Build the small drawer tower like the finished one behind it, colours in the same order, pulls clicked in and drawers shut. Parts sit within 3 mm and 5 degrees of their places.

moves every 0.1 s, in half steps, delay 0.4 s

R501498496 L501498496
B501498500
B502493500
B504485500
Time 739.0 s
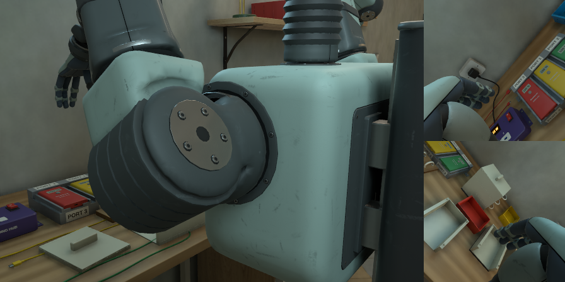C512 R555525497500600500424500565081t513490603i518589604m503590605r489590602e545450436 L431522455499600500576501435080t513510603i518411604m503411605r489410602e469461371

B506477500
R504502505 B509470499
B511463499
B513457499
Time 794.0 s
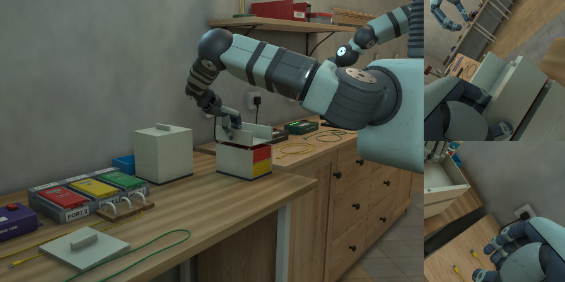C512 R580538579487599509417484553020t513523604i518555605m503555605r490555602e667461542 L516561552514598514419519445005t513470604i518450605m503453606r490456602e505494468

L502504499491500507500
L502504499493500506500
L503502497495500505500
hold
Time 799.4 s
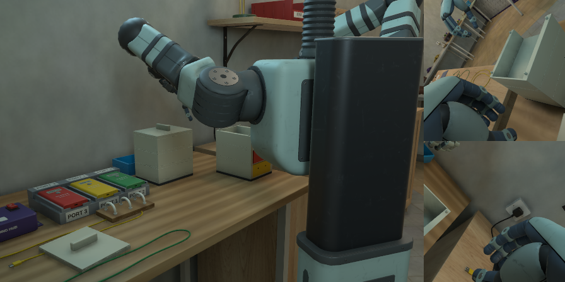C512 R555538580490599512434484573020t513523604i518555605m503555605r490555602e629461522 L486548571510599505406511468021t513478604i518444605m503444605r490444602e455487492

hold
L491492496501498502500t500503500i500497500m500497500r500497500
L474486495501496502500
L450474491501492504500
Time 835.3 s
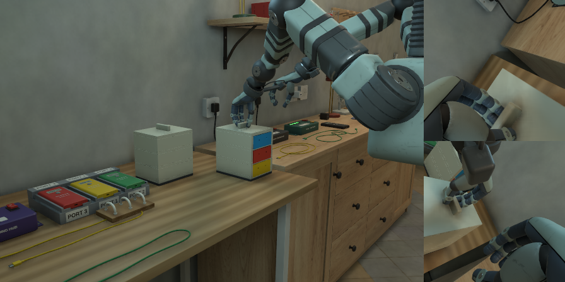C512 R557538576485599506406484530020t513523604i518555605m503555605r490555602e651461564 L526552563501600501562500422016t512478605i517448606m503449605r489452602e545472481

hold
hold
hold
hold
hold
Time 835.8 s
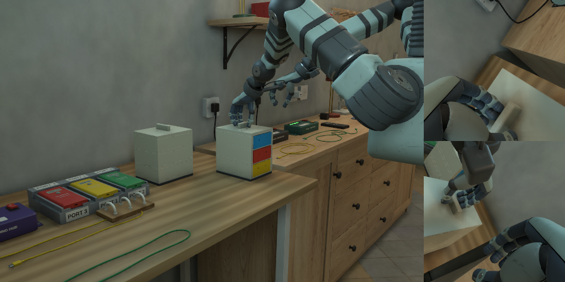C512 R557538576485599506406484530020t513523604i518555605m503555605r490555602e651461564 L526552563501600501562500422026t512480605i517441606m503441606r489441602e545472481

L501496496
L501480496
L499462498
L499444498e505486488
L501440498
L501458498
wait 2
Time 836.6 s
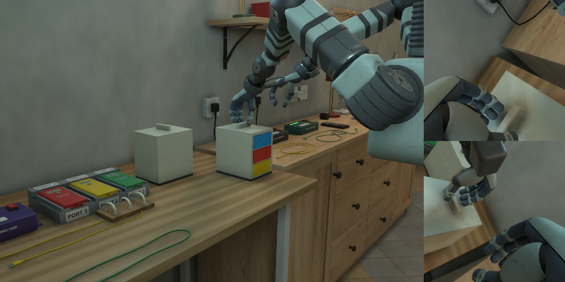C512 R557538576485599506406484530020t513523604i518555605m503555605r490555602e651461564 L526549563501600501562500422026t512480605i517441606m503441606r489441602e545470480

R499500498
L501498496
hold
Li500499500
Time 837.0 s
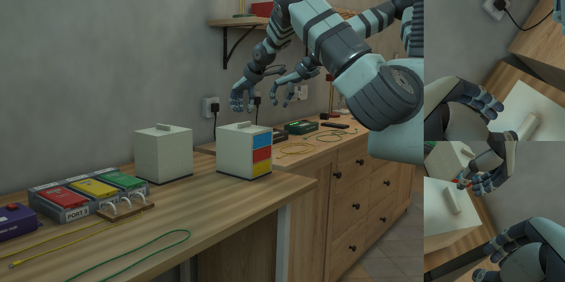C512 R557538576485599506406484530020t513523604i518555605m503555605r490555602e651461563 L526540563501600501562500422026t512480605i517441606m503441606r489441602e547467478

Lt500506501i500492501m500505497r501504498
Lt500517501i498482501m501516483r501516489
Lt500525499i496475498m502522466r502525472
Lt500524498i496479497m501515466r502521463
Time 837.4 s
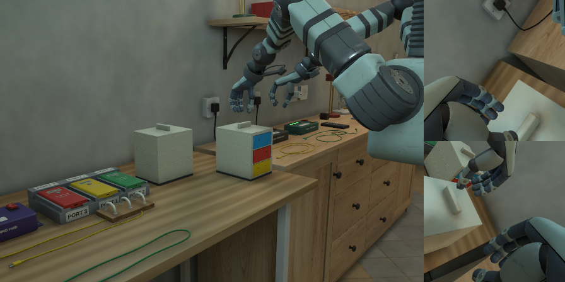C512 R557539576485599506406484530020t513523604i518555605m503555605r490555602e651461564 L526541563501600501562500422026t512480605i517441606m503441606r489441602e547467477

Lm501504477r501509469
Lm500500490
Lm500500496r500500493
Lm500500498r500499496
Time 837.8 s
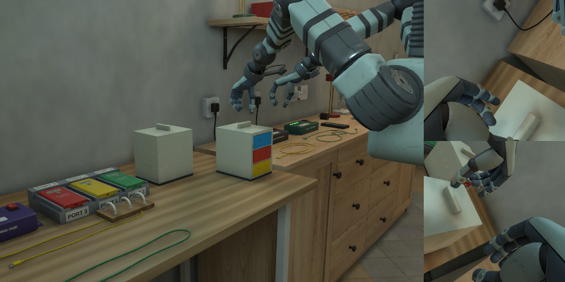C512 R557539576485599506406484530020t513523604i518555605m503555605r490555602e651461564 L526541563501600501562500422042t512495606i515423607m504459587r490458589e547467477

R501494498 L496500495498502499500t501494501i500507501
R501478498 L488502487496506499500t501491499i500510498
R499462496 L475506476493512498500t500488494i500512493
R498456494 L457510456490524494500t500489489i500510489
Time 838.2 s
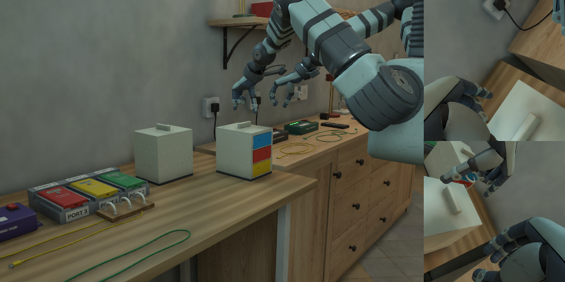C512 R557539576485599506406484530020t513523604i518555605m503555605r490555602e651461564 L526541563501600501562500422060t512510603i513411604m505463564r491467558e547467477

R501460496 L440514442485532492500t500489488i500509489
R499476498 L429518432483538490500t500490492i500509494
R499492498 L427520431481540491500t501490496i501509497
L427522431481540493500t501490499i501510500
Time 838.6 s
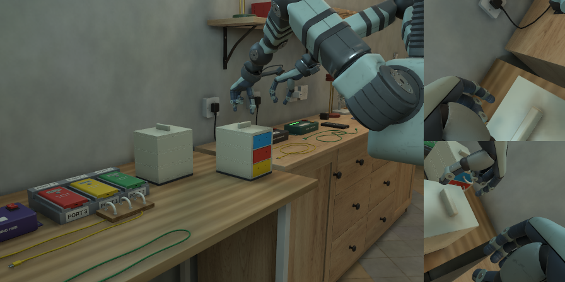C512 R557535577485599506406484530020t513523604i518555605m503555605r490555602e652460562 L524541561501600498559497419045t513501602i513423602m505463563r491466556e545468476

L427524431480540495500t501490500i501510500
L429528432480540495500t501491500i501505500
L431532432481540497500i501505500
L432534434481538499500t500496500i500504500
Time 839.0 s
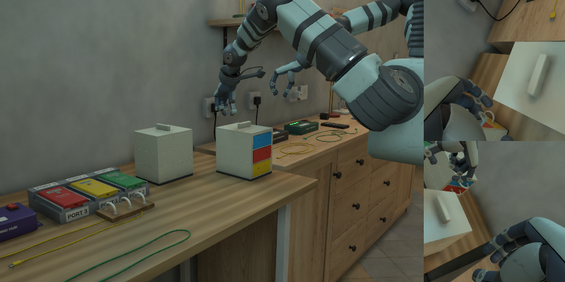C512 R557529576485599506406484530020t513523604i518555605m503555605r490555602e653459560 L510545548506599485536484408025t513487591i513435592m505463563r491466556e535470468

L434536433480538501500t499505499i500504499m500500499r500500499
L434538433480538501500i500501500m500501500r501500500
L436538433480538503500t500501500
L434538433481538505500t501497500
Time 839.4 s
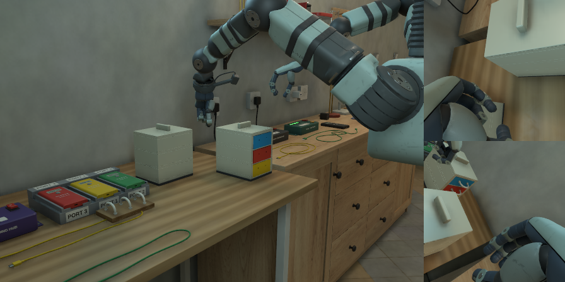C512 R557530576485599506406484530020t513523604i518555605m503555605r490555602e653459560 L495551533502595470508469405010t515476591i515444592m505463563r491466556e529474466

L436538433481540507500m500499500
L436538433481538507500t500499500i500501500r499500500
L436538433482538509500t500498499i501504498m500500499r499500499
L435540431482538509500t500499500i500501500m500500501r499500500
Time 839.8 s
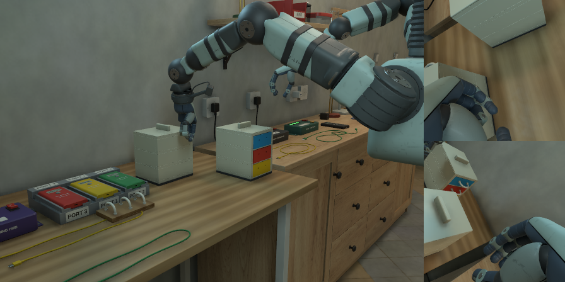C512 R557530576485599506406484530020t513523604i518555605m503555605r490555602e653459560 L481559519491590457483456412011t514479590i515447592m505464562r492466556e526481469

L440540434484536511500i500501500m500500501
L447544442486532510500t500499501i500498501
L460544453490526507500t500499500i500499500
L478542473493514504500
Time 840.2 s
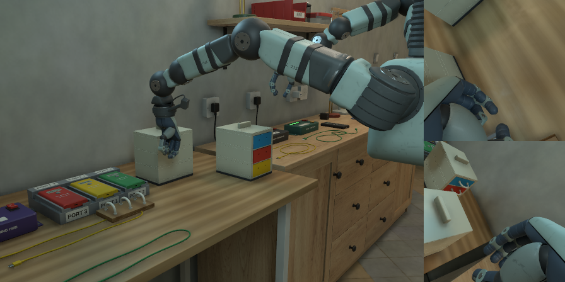C512 R557530576485599506406484530020t513523604i518555605m503555605r490555602e653459560 L466567505474582450463443427008t515476590i515448591m505463562r492466555e523490472

L493534491
L504520499
L504504499
hold
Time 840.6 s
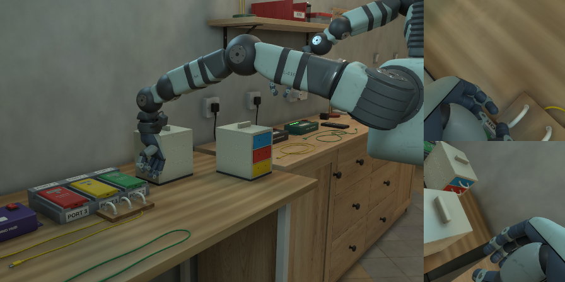C512 R557530576485599506406484530020t513523604i518555605m503555605r490555602e654459560 L454576493457575450451434443006t515475591i515447592m505463563r491466556e520498472

hold
hold
hold
L504498501
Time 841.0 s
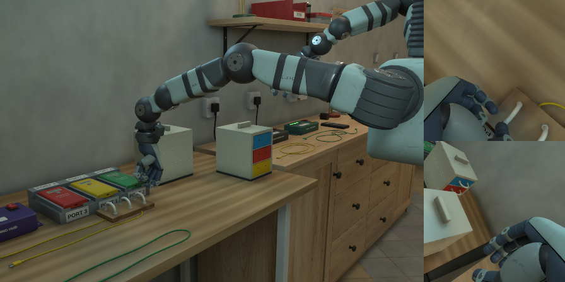C512 R557530576485599506406484530020t513523604i518555605m503555605r490555602e654459560 L453580492456574449450433445006t515474590i515447592m505463563r491466556e519502472

L506498500
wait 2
L501504498
L499512496502500499500
L496520493
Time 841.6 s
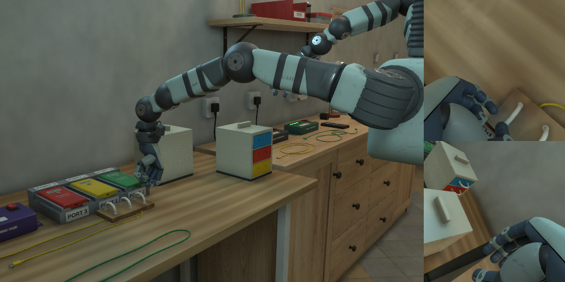C512 R557530576485599506406484530020t513523604i518555605m503555605r490555602e653459560 L453580493456574449451433445006t515474590i515447592m505463563r491466556e519501472

L495522491502500501500
L495520489
L497516488
L496510493
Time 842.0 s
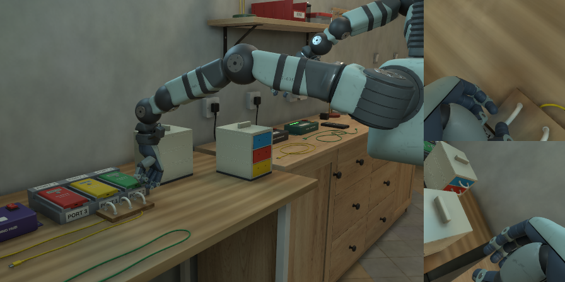C512 R557530576485599506406484530020t513523604i518555605m503555605r490555602e653459560 L453582492456574450450433445006t515474590i515447592m505463563r491466556e519502472

L499504496
hold
hold
L501498498
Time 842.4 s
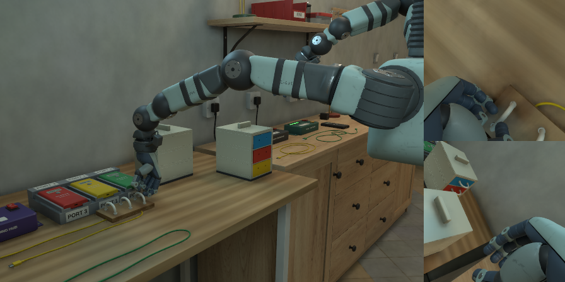C512 R557530576485599506406484530020t513523604i518555605m503555605r490555602e653459560 L451586491455574450451433444006t515474590i515447592m505463563r491466556e517506471

Lt500497500i500503500
Lt500496500i500505500
Lt500496500
Lt500497500i501505500
Lt500498500i501505500
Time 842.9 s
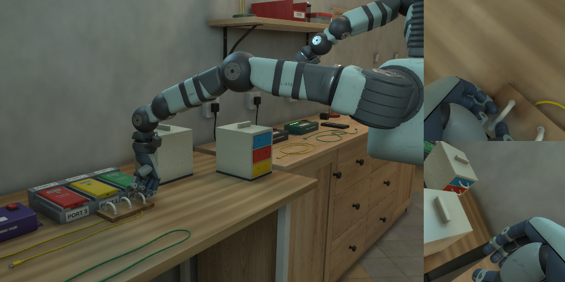C512 R557530576485599506406484530020t513523604i518555605m503555605r490555602e654459560 L451587490455574450451433444006t515474590i515447592m505463563r491466556e517507471

Lt500497500i501505500
Lt500499500i500501500
Lt500499498i500502498m500500499r501500499
Lt500497497i500503497m500500497r501500497
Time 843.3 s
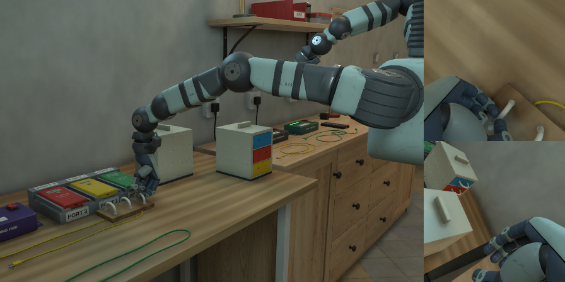C512 R557530576485599506406484530020t513523604i518555605m503555605r490555602e653459560 L451587490455574450451433444000t515470590i516453592m505463563r491466556e517507471

Lt500497498
L504496499t501496499i501504499m500500497
L504494499m500500497r500500498
L504486499r500500498
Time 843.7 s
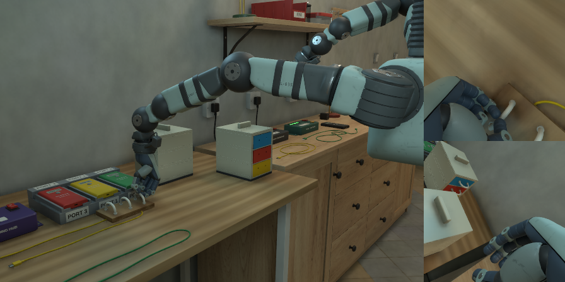C512 R557530576485599506406484530020t513523604i518555605m503555605r490555602e653459560 L451587490455574450451433444000t515470590i516455592m505463562r492466555e517507471

L501476498i500504498m500500497r500500498
L501456498t500495498r500500498
L501436498
L504432499m500500498r499499498
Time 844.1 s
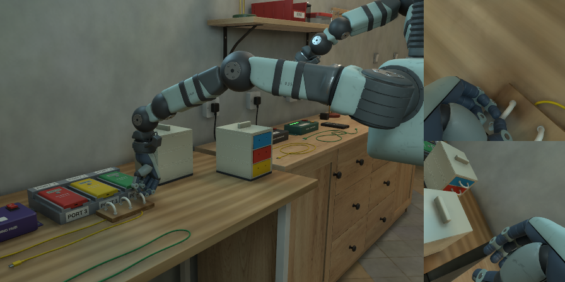C512 R557530576485599506406484530020t513523604i518555605m503555605r490555602e653459560 L451586490455574450451433444000t515469590i516456592m505463558r492466552e517506471

L504446499
L504468499
L501486498
hold
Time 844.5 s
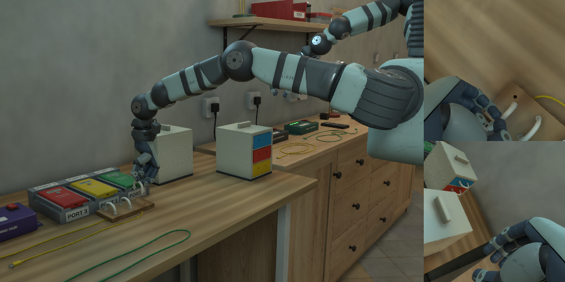C512 R557530576485599506406484530020t513523604i518555605m503555605r490555602e654459560 L451576490455574450451433444000t515469590i516456592m505463556r492466550e518501471

L501498498
hold
B497498503
B488493510
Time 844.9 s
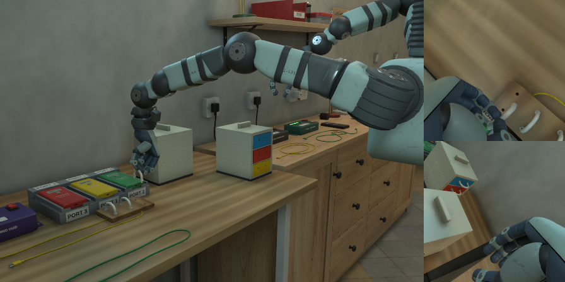C512 R557530576485599506406484530020t513523604i518555605m503555605r490555602e653459560 L451571490455574450451433444000t514469590i516456592m505463554r491465548e519496470

B476486521
B464478532
B454471541
B449467546
B447466548
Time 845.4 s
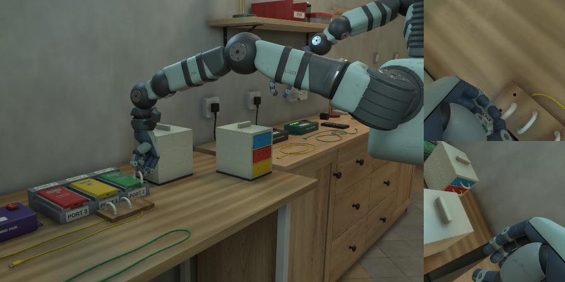C512 R557530575486599505406485529020t513523604i518555605m503555605r490555602e654459560 L452571488456575450451433444000t514469590i516456592m505463554r491465548e521496468

B450468546
B455472541
B464478532
B476485522
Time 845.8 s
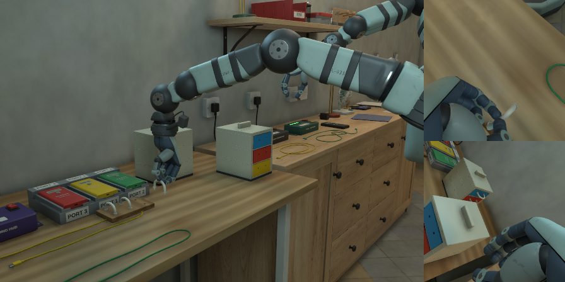C512 R567529563484599504403484519020t513523604i518555605m503555605r490555602e665458559 L472570465462574445458433438000t514469590i516456592m505463554r491465548e542495454

B488493511
hold
hold
hold
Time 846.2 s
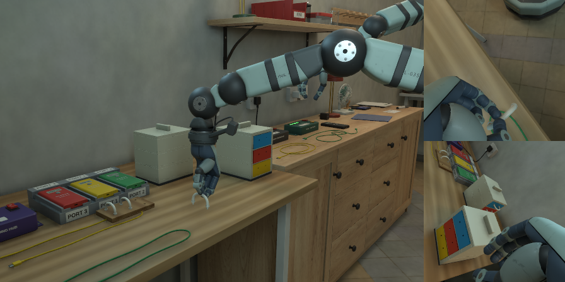C512 R578529553484599502402484507020t513523604i518555605m503555605r490555602e675459560 L495570444468574441466433434000t514469590i516456592m505463554r491465548e566497441

hold
hold
hold
hold
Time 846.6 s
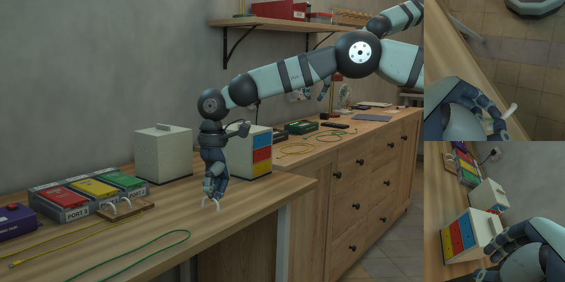C512 R579530551484599502401484505020t513523604i518555605m503555605r490555602e676459560 L498571441470574440467433433000t514469590i516456592m505463554r491465548e569497439

hold
hold
hold
R492502500500496500500t500503500i500497500m500497500r500498500 L511494511506496498500
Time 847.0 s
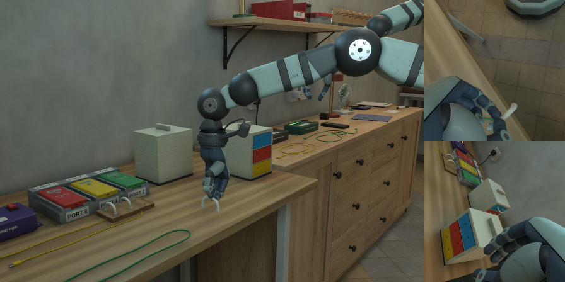C512 R580529551484599502401484505020t513523604i518555605m503555605r490555602e677459560 L499570441469574441467433433000t514469590i516456592m505463554r491465548e570496439

R475506501501490498500t500505500i500495500m500494500r500496500 L518492528513490494500
R451514503501480496500t500505500i500495500r500496500 L529490554525480491500
R426520504502470493500t500504500i500495500m500494500r500496500 L539490574534470487500
R412526506502464491500t500504500i500495500m500494500r500496500 L549488586541464484500
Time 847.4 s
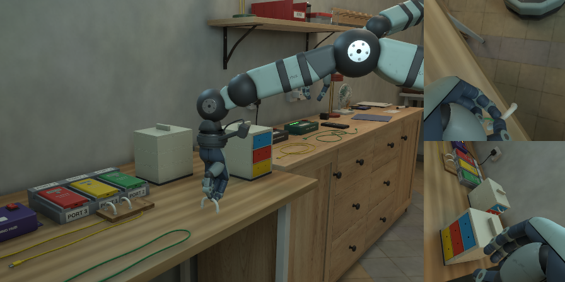C512 R579530551484599502401484505020t513523604i518555605m503555605r490555602e676459560 L498571441470574441467433433000t514469590i516456592m505463554r491465548e570496439

R406528505502462491500t500504500i500495500m500494500r500496500 L552488591544464486500
R404528506502460491500t500504500i500494500m500495499r500496500 L554490591547464489500
R404526506502460491500t500504500i500495500r500496500 L554494591547464491500
R410524506502464491500t500504500r500496500 L553496585544466494500
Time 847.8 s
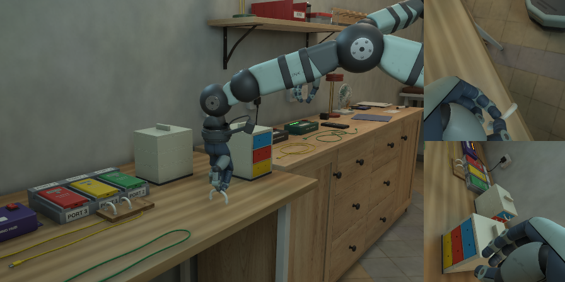C512 R570533552487599501401487492009t513528604i518550605m503549606r490551602e666462561 L504570451482585450473447420000t514469590i516455592m505463554r491465548e570494436

R419524506502468493500t500502500r500496500 L549498578541468497500
R437530503501474496500t500505498i500495498m501498499 L550500577541468499500
R459540501501482498500t501510496i499493497m501497499 L554502585546466502500e493520452
R478542502t501508497i499494498 L559504592547464506500
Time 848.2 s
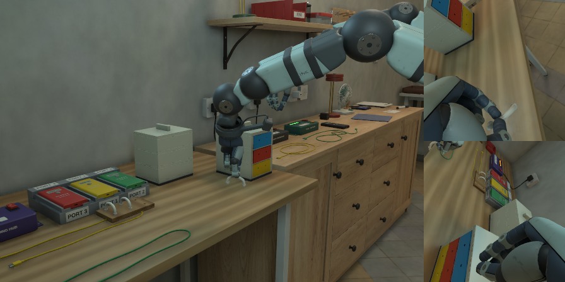C512 R550539553495600499407495464000t513533605i518544606m503542605r490546602e644473558 L515569471499597478493478403000t514469590i516456592m505463554r491465548e571489427

R492534502500498500500t500503499i499497499m500499500 L561506593548462508500
R502522501 L562506595547462512500
L562506595547462514500
R504502501501500502500i500498499 L560506596547462518500
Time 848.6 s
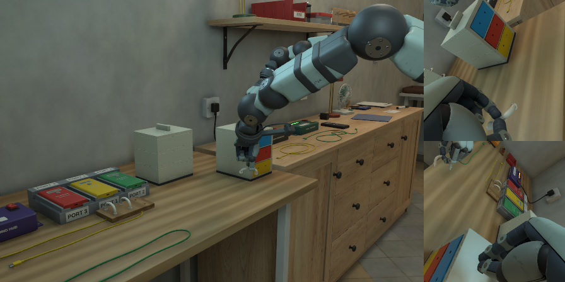C512 R536546554500600500415500447000t513535604i518542605m504541605r490542602e627490553 L525569490502600508516508402000t514469590i516455592m505463554r491465548e571488417

L560508596545462521500
L559510594544464523500
L556512590540464524500
L544524571532468518500
